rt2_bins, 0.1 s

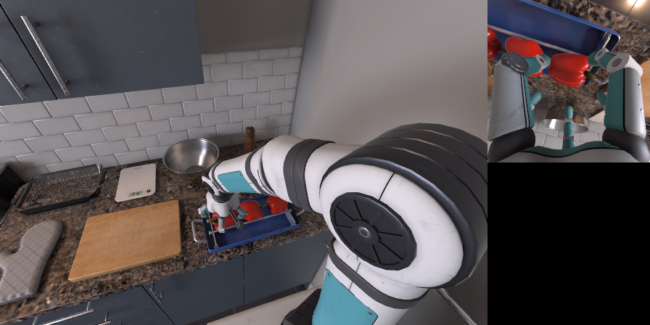R 472 105 1059, 30 -5 -95, 58 81 14, 102, tips 0 -58 146, 57 -19 147, 37 51 147, -34 45 147, -59 -19 147. Base. Head -16 41. Camera 21 164 1677, 72 -21 -66, -28 -96 0

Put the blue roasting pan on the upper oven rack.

0 128 128 129 128 128 128 80 128 128 128 127 128 128 128 128 128 128 128 128 128 128 128 128 128 128 128 128
